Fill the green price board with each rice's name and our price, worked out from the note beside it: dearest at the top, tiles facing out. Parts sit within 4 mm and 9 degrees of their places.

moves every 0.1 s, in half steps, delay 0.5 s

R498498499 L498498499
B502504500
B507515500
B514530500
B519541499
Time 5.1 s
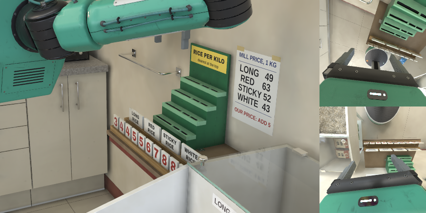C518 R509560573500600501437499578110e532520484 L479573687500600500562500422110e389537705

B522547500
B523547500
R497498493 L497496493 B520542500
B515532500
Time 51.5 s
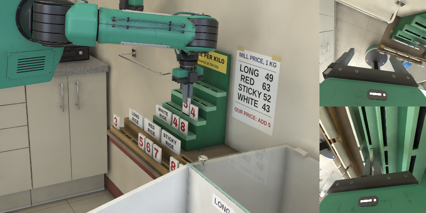C518 R529630657501600501588499548007e528551566 L471573721500600500562500422110e381537738

R500498497500500500517
hold
hold
hold
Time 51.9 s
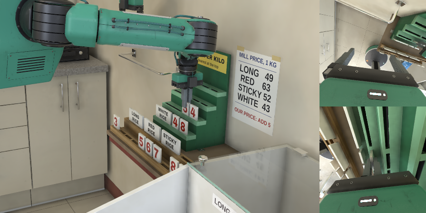C518 R529634657501600501588499548007e528554567 L471573721500600500562500422110e381537738

R498484499
R498456499
R481450503
R447470509e497484518
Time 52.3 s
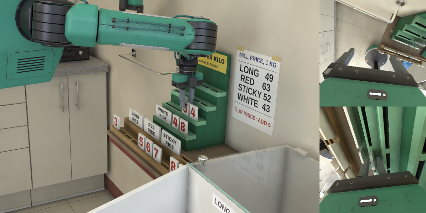C518 R529634657501600501588499548024e528554567 L471573721500600500562500422110e381537738

R420496517e493496531
R406514523e489508541
R401526524
R401530524
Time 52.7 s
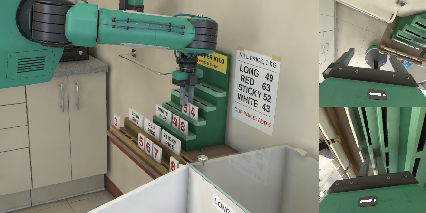C518 R529630657501600501588499548024e528552566 L471573721500600500562500422110e381537738

R402532525
R402538525
R414536523
R429534521
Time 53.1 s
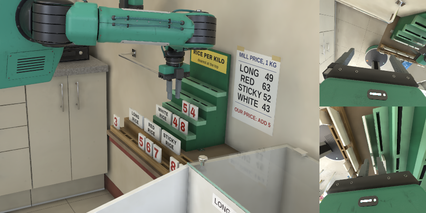C518 R514628661501600501588499548024e527550571 L471573721500600500562500422110e381537738

R451526515
R471516507
R489506502
hold
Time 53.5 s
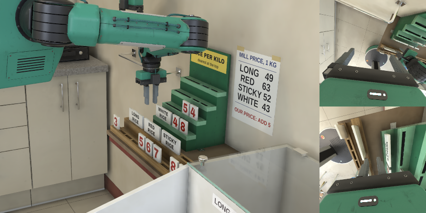C518 R492636667501600500588499548024e522555583 L471573721500600500562500422110e381537738

hold
R500498497
hold
hold
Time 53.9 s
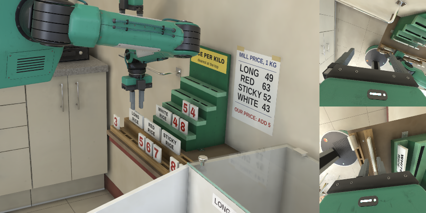C518 R481642671501600500588499548024e518560590 L471573721500600500562500422110e381537738

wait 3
R501514496
R499528494
R498532496
R500528497
R500518497
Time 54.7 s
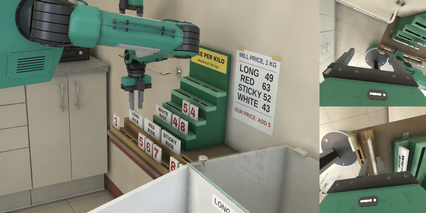C518 R480642671501600500588499548024e518560591 L471573721500600500562500422110e381537738

R500508497
hold
hold
R498498499500500500482
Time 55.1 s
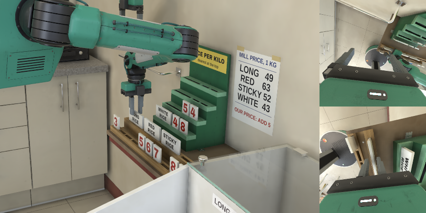C518 R480648671501600500588499548024e517563591 L471573721500600500562500422110e381537738

hold
hold
hold
hold
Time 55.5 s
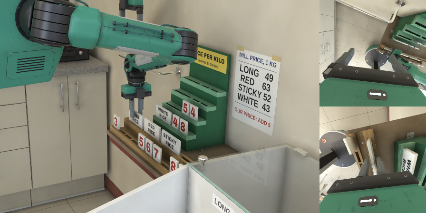C518 R481650671501600500588499548024e517565591 L471573721500600500562500422110e381537738

hold
R500484497
R504466498
R520450506
R539440515
R557434516
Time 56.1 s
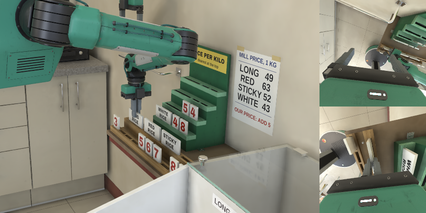C518 R480650671501600500588499548007e516565591 L471573721500600500562500422110e381537738

R570434515
R577438512
R580446507
R579462506
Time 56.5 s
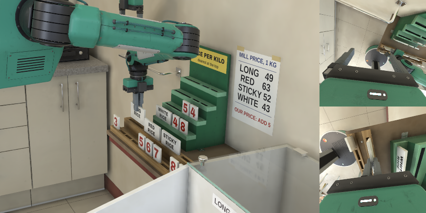C518 R483642672501600500588499548007e518561590 L471573721500600500562500422110e381537738

R571478506
R553496505
R535506502
R517508500
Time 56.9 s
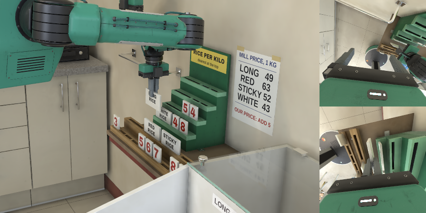C518 R499629676500600500588500548007e520553588 L471573721500600500562500422110e381537738

R507504497
hold
hold
R498498499
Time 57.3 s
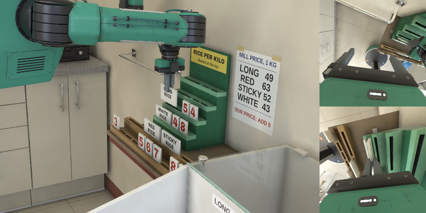C518 R513625677500600500588500548007e521551586 L471573721500600500562500422110e381537738

hold
hold
hold
hold
hold
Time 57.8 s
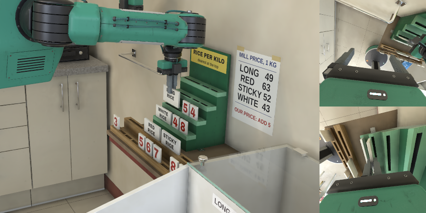C518 R515626677501600500588499548007e521552586 L471573721500600500562500422110e381537738

R506504502
R514508505499500502500
R510510502
R504510501
R500512500
R498516499
R498520496
